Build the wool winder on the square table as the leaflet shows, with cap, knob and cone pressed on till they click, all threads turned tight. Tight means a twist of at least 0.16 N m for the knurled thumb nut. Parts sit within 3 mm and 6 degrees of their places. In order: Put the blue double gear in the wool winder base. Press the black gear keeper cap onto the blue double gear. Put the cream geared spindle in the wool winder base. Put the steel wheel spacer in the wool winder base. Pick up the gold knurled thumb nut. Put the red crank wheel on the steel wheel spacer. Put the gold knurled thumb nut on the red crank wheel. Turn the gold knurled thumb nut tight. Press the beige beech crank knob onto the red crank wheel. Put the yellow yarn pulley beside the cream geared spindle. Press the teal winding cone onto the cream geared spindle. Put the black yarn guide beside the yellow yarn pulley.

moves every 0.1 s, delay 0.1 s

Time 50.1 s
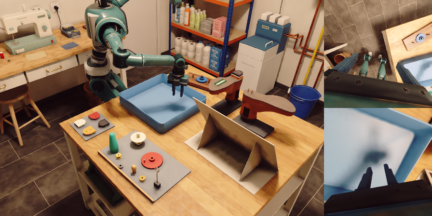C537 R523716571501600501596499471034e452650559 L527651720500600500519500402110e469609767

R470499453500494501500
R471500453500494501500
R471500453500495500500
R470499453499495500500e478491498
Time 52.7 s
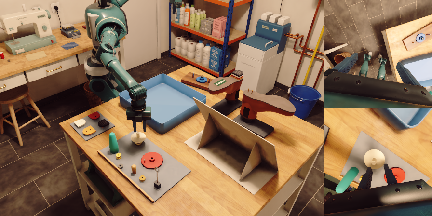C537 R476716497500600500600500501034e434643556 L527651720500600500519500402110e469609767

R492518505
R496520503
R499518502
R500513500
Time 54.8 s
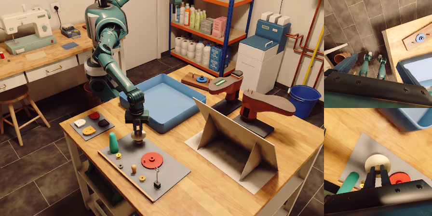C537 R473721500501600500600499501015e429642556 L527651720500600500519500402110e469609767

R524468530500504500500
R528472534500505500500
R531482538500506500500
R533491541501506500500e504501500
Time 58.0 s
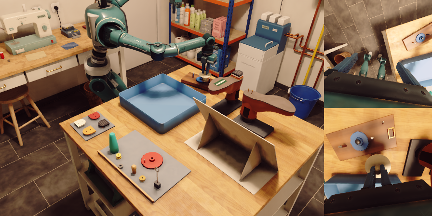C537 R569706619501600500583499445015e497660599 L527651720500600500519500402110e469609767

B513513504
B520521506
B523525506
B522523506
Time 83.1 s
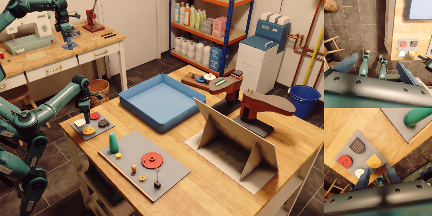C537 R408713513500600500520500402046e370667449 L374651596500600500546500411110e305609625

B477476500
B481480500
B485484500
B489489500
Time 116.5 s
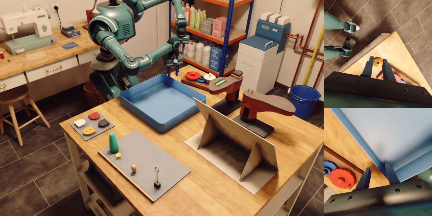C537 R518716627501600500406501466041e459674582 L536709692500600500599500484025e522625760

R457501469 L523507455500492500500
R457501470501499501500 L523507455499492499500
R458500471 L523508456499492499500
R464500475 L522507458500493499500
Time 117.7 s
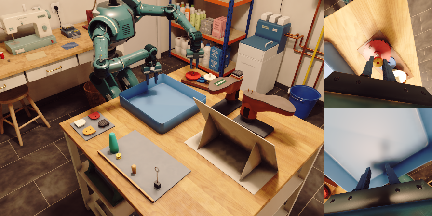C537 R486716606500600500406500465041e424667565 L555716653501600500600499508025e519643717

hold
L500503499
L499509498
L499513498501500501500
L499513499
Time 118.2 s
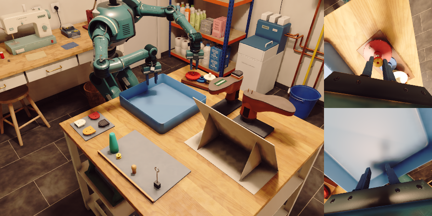C537 R486716606500600500406500465041e424667565 L555718653500600500600500508025e519644717

L499511500500500500500
L501508501
L501506501
hold
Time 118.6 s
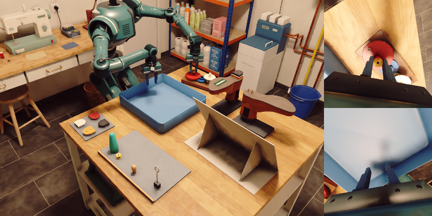C537 R486716606500600500406500465041e424667565 L555723653500600500600500508025e518647715

hold
hold
L500501500
L499503500500497500500
L499503500500479500500
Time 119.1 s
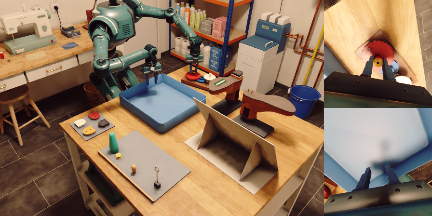C537 R486716606500600500406500465041e424667565 L555723653500600500600500508025e518648715

L500500500500461500500
L500500500500452500500
Re500500500 L500500500500450500500e498495497
L500500500500449500500
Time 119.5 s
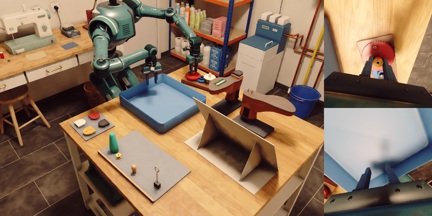C537 R486716606500600500406500465041e424667565 L555724653500600500580500560027e518647715

L501500500501449499500
L501500500501450499500
L500500500500457500500
L500500501500492500500
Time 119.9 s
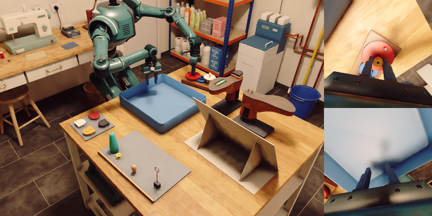C537 R486716606500600500406500465041e424667565 L555724652500600501520499598028e518646714

L500500501500530500500
L500500501500548500500
L500500501500551500500
R500500500 L500500500500552500500
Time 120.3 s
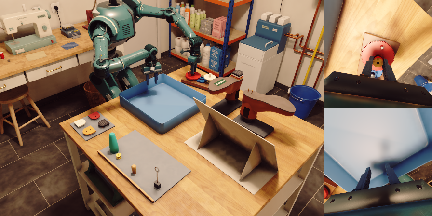C537 R486716606500600500406500465041e424667565 L555724652500600500558500581027e518646714

L500500500500552500500
L500500500500552501500
L500500500500552501500
L500500500500552501500e500500500
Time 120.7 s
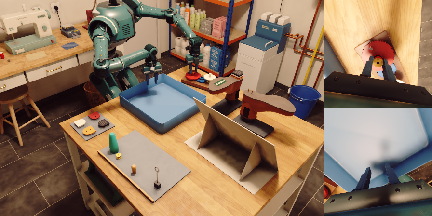C537 R486716606500600500406500465041e424667565 L555724652500600501599500516027e518648715

L500500500500552501500
L500500500500552501500
L500500500500552501500
L500500501500552501500
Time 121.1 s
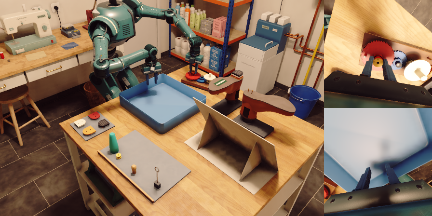C537 R486716606500600500406500465041e424667565 L555724652500600500581500442027e518649715

L500500501500552501500
L500500501500552501500
L500500500500552500500
L500500500500552500500
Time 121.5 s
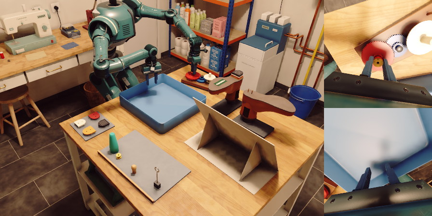C537 R486716606500600500406500465041e424667565 L555724652500600500516500401027e519650716

L500500501500552500500
L500500501500552500500
L500500501501548500500
L500500501501530500500
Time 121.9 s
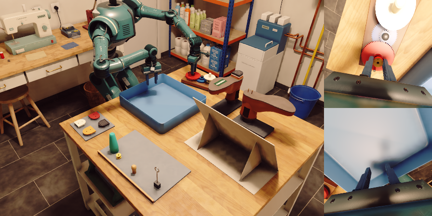C537 R486716606500600500406500465041e424667565 L555724652500600500442500419027e519651717

L500500501500511501500
hold
hold
L500500501500500500511
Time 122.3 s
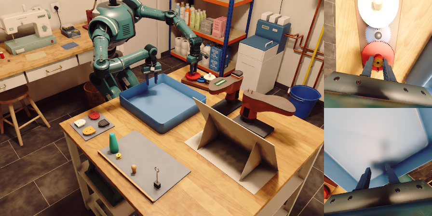C537 R486716606500600500406500465041e424667565 L555724652500600500428500431027e519652716

hold
hold
hold
L499500499500496500500
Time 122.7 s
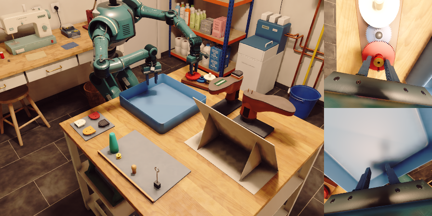C537 R487716606500600500406500465041e424667565 L555724653500600500428500431038e519652717

L499500499500478500500e499494498
L500500500500459500500
L500499500501450500500
L500500500500448500500
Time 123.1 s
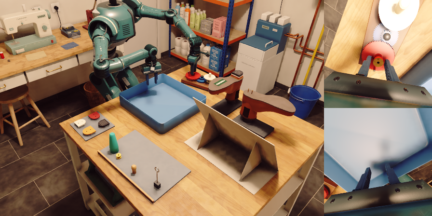C537 R486716606500600500406500465041e424667565 L555724653500600500462500407038e519650716

L500500500500448499500
L501500500500448499500
L500500500500448500500
L500500500500448500500
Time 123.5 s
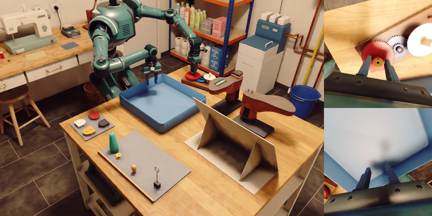C537 R486716606500600500406500465041e424667565 L555724652500600500539500408038e519649716

L500500500500448500500
L500500500500448500500
L500500500500449500500
L500500500500449499500
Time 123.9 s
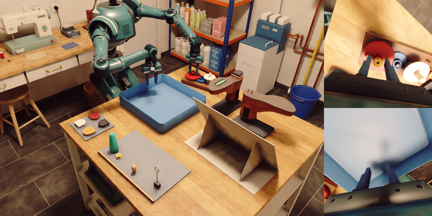C537 R486716606500600500406500465041e424667565 L555724653500600500593500463038e518649715

L500500500500448499500
L500499500500448500500
Re500500500 L500500500500448500500e498495497
L500500500500448500500
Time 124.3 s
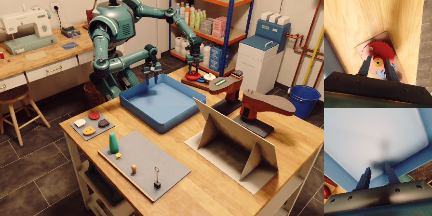C537 R486716606500600500406500465041e424667565 L555724653500600500592500539038e518648715

L500500500500448500500
L500500500500448500500
L500500500500448500500
L500500500501448500500
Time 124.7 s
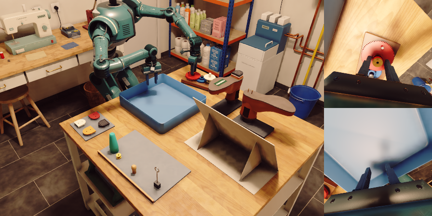C537 R486716606500600500406500465041e424667565 L555724653500600500537500593038e518646714

L500500500501449500500
L500500500500449499500
L500500500500448499500
L500500500500448500500
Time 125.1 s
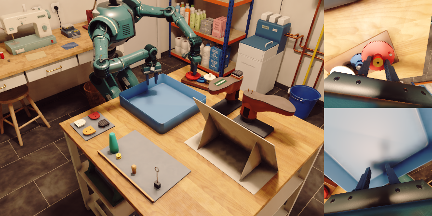C537 R486716606500600500406500465041e424667565 L555724653500600500461500592038e517645713

L500499500500448500500
L500500500500448500500e501502501
L499500500500448500500
L500500501500452500500
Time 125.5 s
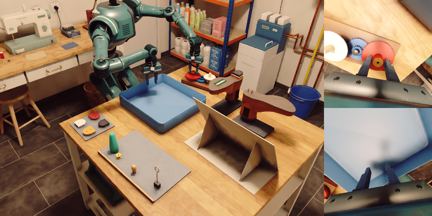C537 R486716606500600500406500465041e424667565 L555724652500600500407500538038e517644713

L500500500500470500500
hold
hold
L500500500500500500462
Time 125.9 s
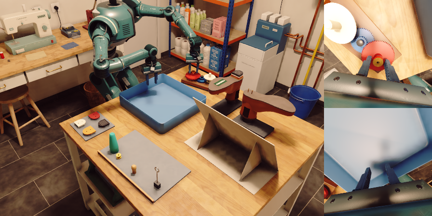C537 R486716606500600500406500465041e424667565 L555724653500600500400500502038e517644713

hold
hold
hold
L500500500500504500500
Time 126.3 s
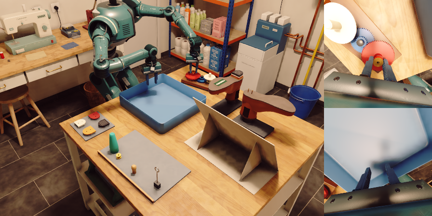C537 R486716606500600500406500465041e424667565 L555724653500600500400500502027e517644713

L500500500500522500500
L500500500500541500500
L500500500500550500500
L500500500500552500500
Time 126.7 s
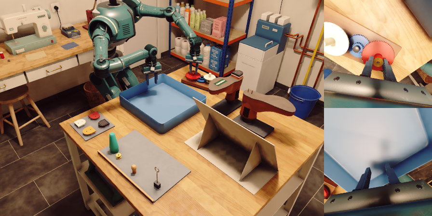C537 R487716606500600500406500465041e424667565 L555724653500600500409500542027e517645714

L500500500500552500500
L499500500500552500500
L499500500500552500500
L499500500500552501500
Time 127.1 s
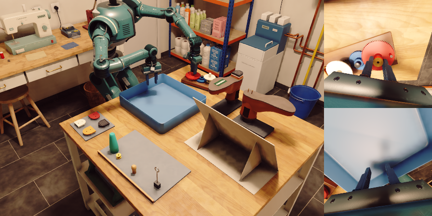C537 R487716606500600500406500465041e424667565 L555724652500600500466500594026e518646714

L499500500500552501500
L499500501500552500500
L499499501500552500500
L499499501501552501500
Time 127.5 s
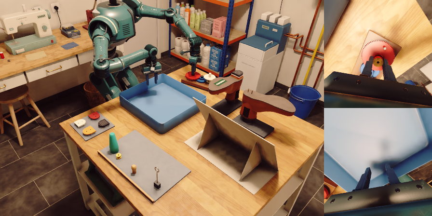C537 R487716606500600500406500465041e424667565 L555724652501600500542500591026e518648715

L499499501501552501500
L499499501500552500500
L499499501500551500500
L499499501500552501500
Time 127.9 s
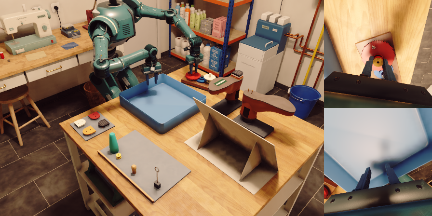C537 R487716606500600500406500465041e424667565 L555724652501600500594499534026e519649716

L500499501500552501500
L500499502500552500500
L500499502501552500500
L500499501501552501500
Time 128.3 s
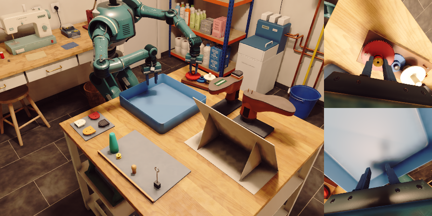C537 R487716606500600500406500465041e424667565 L555724652500600500590500457026e519651716

L500499501500552501500
L500499501500551500500
L501499501501551500500
L501499501501552500500
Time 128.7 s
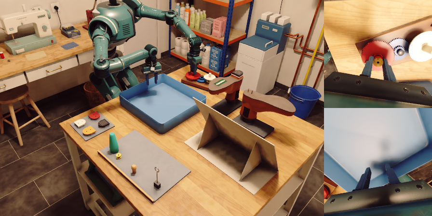C537 R487716606500600500406500465041e424667565 L555724652500600500534500406026e519652717

L501499501500552500500
L501499501500552500500
L501499501500552500500
L501499500500548500500
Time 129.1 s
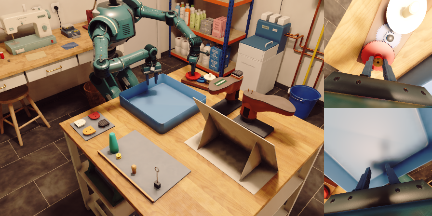C537 R486716606500600500406500465041e424667565 L555724652500600500458500409026e519653717

L501499500500530500500
L501499500500511500500
hold
hold
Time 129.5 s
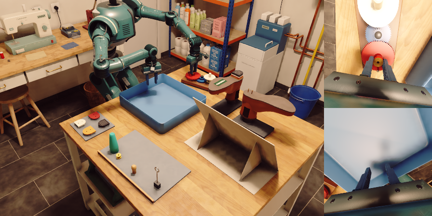C537 R486716606500600500406500465041e424667565 L555724653500600500428500431026e519653717

L500499500500499500511
hold
hold
hold
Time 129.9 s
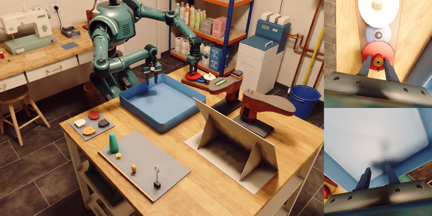C537 R487716606500600500406500465041e424667565 L555724653500600500428500431037e519653717

L500500500500497500500
L500500500500478500500e500496498
L500500500500458500500
L500500500500450500500
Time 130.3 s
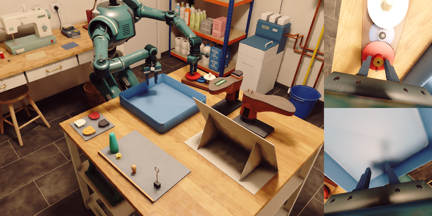C537 R486716606500600500406500465041e424667565 L555724653500600500446500416037e519652717

L500500499500449500500
L500500500500448499500
L500500500500448499500
L500500500500448500500
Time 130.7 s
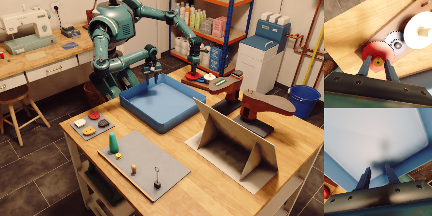C537 R486716606500600500406500465041e424667565 L555724653501600500520500402037e519652717

L500500500500448500500
L500500500500448500500
L499500500500449500500
L500500500500449500500
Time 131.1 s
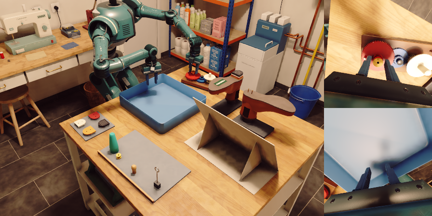C537 R486716606500600500406500465041e424667565 L555724653500600500584500445037e519651716

L500500500500448499500
L500500500500448499500e500494498
L500500500500448500500
L500500500500448500500
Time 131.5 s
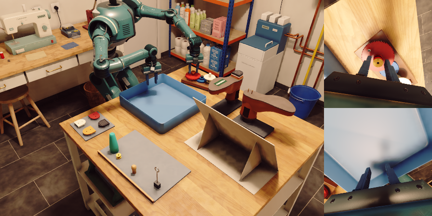C537 R486716606500600500406500465041e424667565 L555724653500600500598500520037e519650716

L500500500500448500500
L500500500500448500500
L500500500500448500500
L500500500500448499500
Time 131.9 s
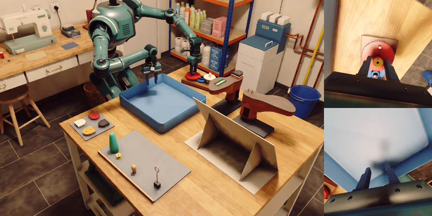C537 R486716606500600500406500465041e424667565 L555724653500600500563500578037e518649715

L500500500500448499500
L500500500500448500500
L500499500500449500500
L501499500500449500500
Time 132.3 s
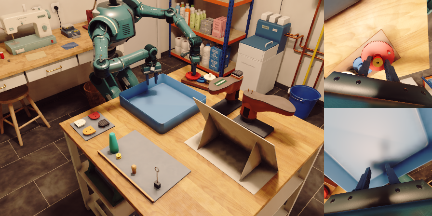C537 R486716606500600500406500465041e424667565 L555724653500600500480500598037e518648715

L500500500500448500500
L500501500501448500500
Re500501500 L500500500501448500500e498495496
L499500500500448500500
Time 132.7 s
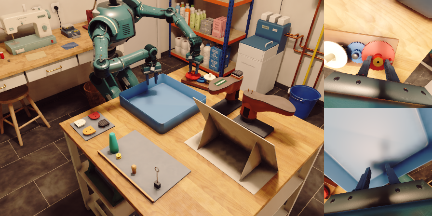C537 R487716606500600500406500465041e424667565 L555724653500600501416500555037e518647714

L499500500500452500500
L500500500500470500500
hold
L500500500500498500500
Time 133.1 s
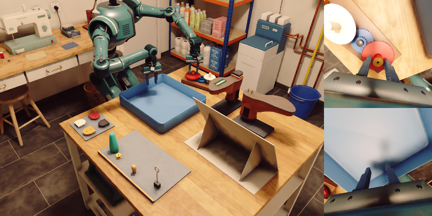C537 R486716606500600500406500465041e424667565 L555724652500600500400500502037e517645713

L500500500500500500463
hold
hold
hold
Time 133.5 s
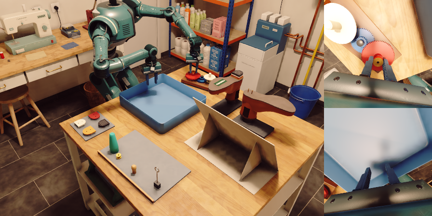C537 R486716606500600500406500465041e424667565 L555724652500600500400500502027e517645713

L500500500500504500500
L500500500500522500500
L500500500500541500500
L500500500500550500500
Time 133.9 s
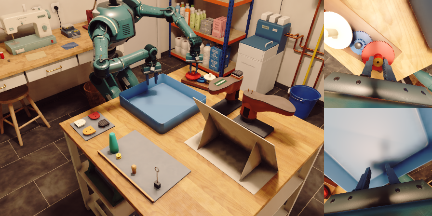C537 R486716606500600500406500465041e424667565 L555724652500600500403500524026e518646714

L500500500500552500500
L500500500500552501500
L500500500500552501500
L500500500500552500500
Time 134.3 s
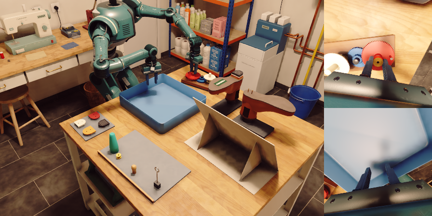C537 R486716606500600500406500465041e424667565 L555724652500600500448500586026e518647715

L500500501500552500500
L500500501500552501500
L500500501500552500500
L500500501500551500500
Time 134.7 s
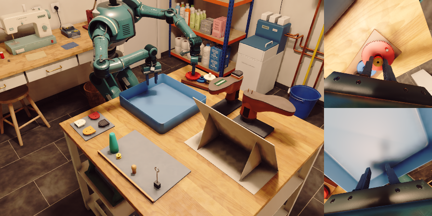C537 R486716606500600500406500465041e424667565 L555724652500600500524500597026e518649715

L500500501500551500500
L500500501500552501500
L500500501500552501500e500500498
L500500501500552500500
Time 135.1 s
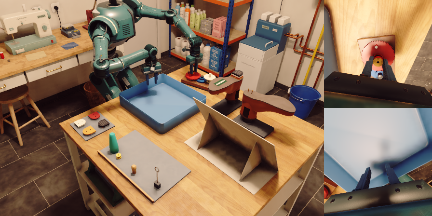C537 R486716606500600500406500465041e424667565 L555724652500600500585500552026e519650716

L500500501500552500500
L500500501500552501500
L500500501500552500500
L500500501500552500500
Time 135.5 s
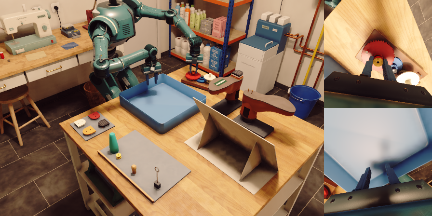C537 R486716606500600500406500465041e424667565 L555724652500600500597500476026e519650716

L500500501501552500500
L500500501501552500500
L500500501501552501500
L500500501500552501500
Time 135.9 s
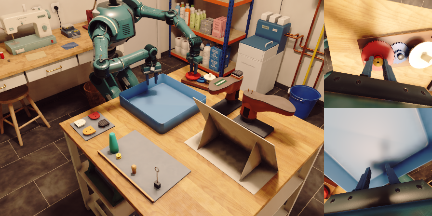C537 R486716606500600500406500465041e424667565 L555724652501600500552500414026e519651717

L500500501500552500500
L500500501501552500500
L500500501501551500500
L500500501500551500500
